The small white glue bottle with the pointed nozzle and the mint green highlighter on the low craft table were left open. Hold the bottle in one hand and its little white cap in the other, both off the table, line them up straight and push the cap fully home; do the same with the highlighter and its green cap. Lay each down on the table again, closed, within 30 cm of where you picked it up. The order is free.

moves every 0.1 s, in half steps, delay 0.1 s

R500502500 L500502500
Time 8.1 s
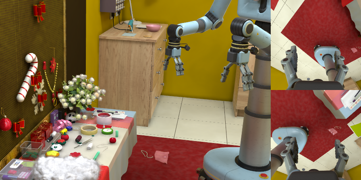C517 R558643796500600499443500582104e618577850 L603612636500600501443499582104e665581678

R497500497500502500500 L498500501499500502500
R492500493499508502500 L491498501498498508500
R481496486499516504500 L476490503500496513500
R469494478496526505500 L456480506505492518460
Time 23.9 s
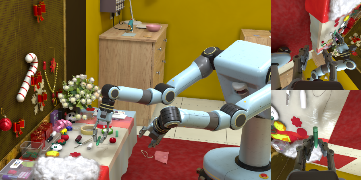C517 R468696685480594474598521500014e545658744 L520675645467569565418445516044e608648648

R517494493505460504500
R517496493505462504500
R515496492505462504500
R517496493505462506500
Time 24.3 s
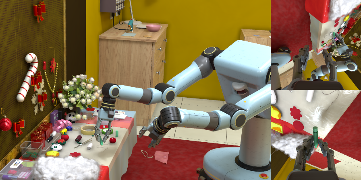C517 R471695683484595473593523527014e545657743 L520675645467569565418445516044e608649648

R517494493505460506500
R517496491503460505500
R516496490503462503500
R517496493503462505500
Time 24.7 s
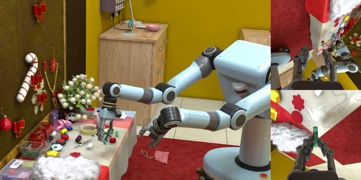C517 R475694682489595471581526553014e546657743 L520675645467569565418445516044e608648648

R517496493503462505500
R517496493503462505500
R516496490503460505500
R516496490501460504500
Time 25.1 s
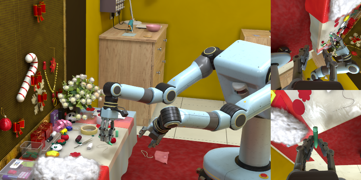C517 R478693680493595471562527574014e546656742 L520675645467569565418445516044e608649648

R517498493501462504500
R516498495500462506500
R517498493500462506500
R515496492498462506500
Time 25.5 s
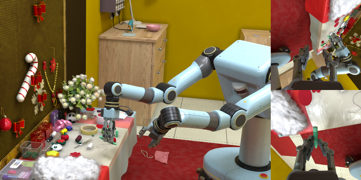C517 R481692678497595470538529588014e546656741 L520675645467569565418445516044e608649648

R517496493498462506500
R517498493498460506500
R517500493500460506500
R515498492498462506500
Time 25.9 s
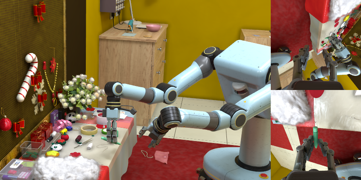C517 R484691677502595469510531595014e547656740 L520675645467569565418445516044e608649648

R517498493498462506500
R517500493498464506500
R510500495499476504500
hold
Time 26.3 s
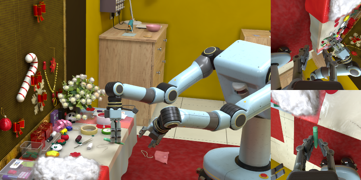C517 R487691675505595469487531594014e547655739 L520675645467569565418445516044e608649648

hold
hold
R507502498497486503500
R514500494496470505500
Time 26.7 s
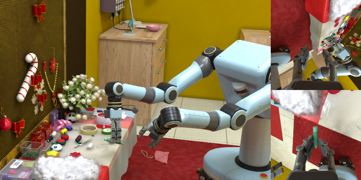C517 R488691675506595469482532593014e547655739 L520675645467569565418445516044e608649648

R517500493496462507500
R517500493496460507500
R516502495496460505500
R517502493496462505500
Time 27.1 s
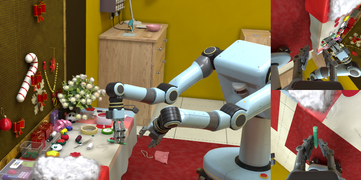C517 R491691674509594468459533585014e548655739 L520675645467569565418445516044e608649648

R517500493494462506500
R517500493494462506500
R517502493494462506500
R517500493494462506500
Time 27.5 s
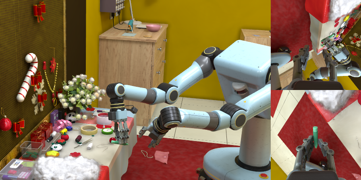C517 R494691672515594468433533567014e548655738 L520675645467569565418445516044e608649648

R517504493494462506500
R517502493492462506500
R517502493491462508500
R514502494491462508500
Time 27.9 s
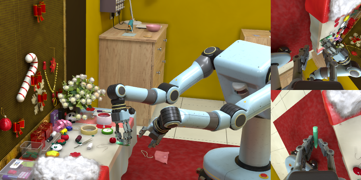C517 R498691670519593468416532544014e549655737 L520675645467569565418445516044e608649648

R514504494492462506500
R516504495492464506500
R516502495489464507500
R517504493489462507500
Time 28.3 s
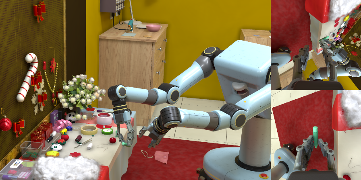C517 R501692669523592468406530518014e549655736 L520675645467569565418445516044e608649648

R517504493489462507500
R517502493489464507500
R516504495489464507500
R514504494489462507500
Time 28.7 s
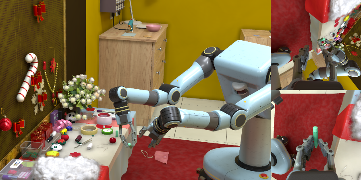C517 R504692667527591468404525490014e550655736 L520675645467569565418445516044e608649648

R516504495489462507500
R517502493488464507500
R517502493488464507500
R516500490490466505500
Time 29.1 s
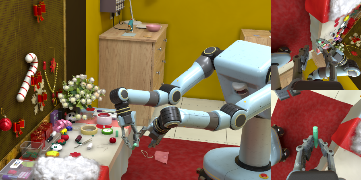C517 R508693666531590468409518463014e551655735 L520675645467569565418445516044e608649648

R517490484490472505500
R520482477493480504500
R518476474
R514476475500496500500
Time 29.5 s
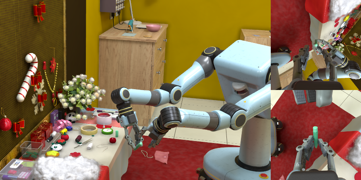C517 R511691663533589468416512447014e552653733 L520675645467569564418445516044e608649648

R509484486
R504494493
hold
hold
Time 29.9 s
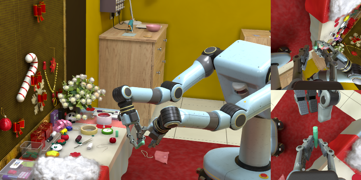C517 R513687660534589469417512445014e552650730 L520675645467569565418445516044e608649648

hold
L500504506502502501487
L498510514
L494516521502502501500
L492522527
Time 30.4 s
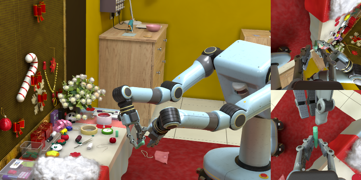C517 R513687659534589469417512445014e552650730 L520676647467568565418445516035e608649648

L489526528502500501500
L490526526502500501500
L492520520
L493514517
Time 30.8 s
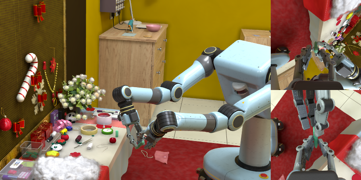C517 R513687659534589469417513445014e552650730 L518681653468567567418445516031e607651651

L495508509
L499504504
hold
L502502501500500500469
hold
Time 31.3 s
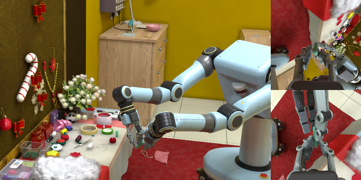C517 R513687659534589469417513445014e552650730 L517682654467567567418445516031e606651652

hold
hold
hold
hold
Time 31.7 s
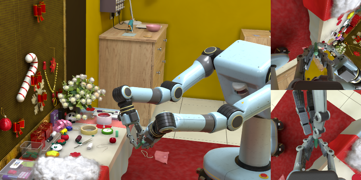C517 R513687659534589469417512445014e552650730 L517682654467567567418445516015e606651652

hold
hold
R500500500499500502527
hold
hold
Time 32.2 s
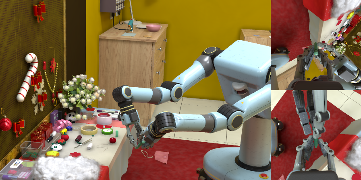C517 R513687659533589469417512445019e552650730 L517682654467567567418445516014e606651652

hold
hold
hold
R499496504
R496486507
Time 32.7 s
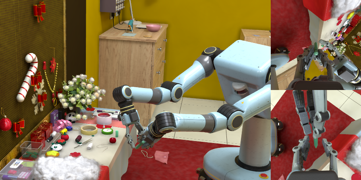C517 R513687659533589469417512445042e552650730 L517682654467567567418445516014e606651652

R489476515498502499500
R479470527498504501500 L500500500
R470474543496510505500
R464484556495518511500
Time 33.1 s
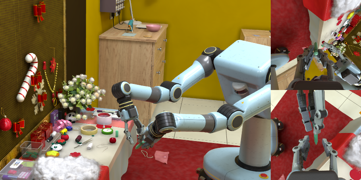C517 R510683662532589468416511446042e551651732 L517682654467567567418445516014e606651652

R464500570491524514500 L501500502499500502500
R463510581490526518500 L503500505501502504500
R462514591492526519487 L508500509503504511500
R461514599497526518500 L510496514507506519500
